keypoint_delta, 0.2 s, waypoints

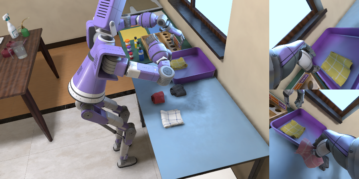R 94 947 1339, -10 99 -2, 97 11 20, 0, tips 16 42 123, 21 55 127, 4 52 124, -13 47 122. L 211 947 1570, 4 100 -1, -97 4 23, 39, tips 15 -20 125, 21 -74 125, 4 -74 126, -13 -75 122. Base. Camera 1876, -9 66 75, 99 13 0

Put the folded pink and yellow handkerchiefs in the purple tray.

R504520502491497498491499498t500509497i499489496m501498499 L500500500496500501505500499t500500500i500500500m500500500r500501500
